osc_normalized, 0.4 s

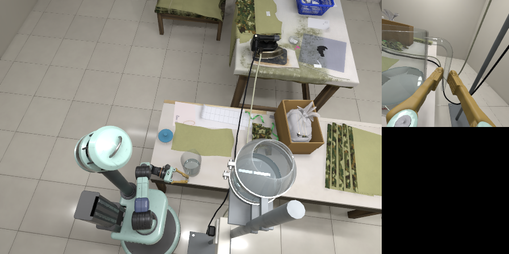R 223 266 107, 99 -13 -4, -13 -99 -5, 11. Camera 284 -98 1486, -5 45 -89, 99 13 1

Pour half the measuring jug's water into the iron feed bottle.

[0.081, -0.050, 0.508, 0.008, 0.000, 0.001, 1.00]
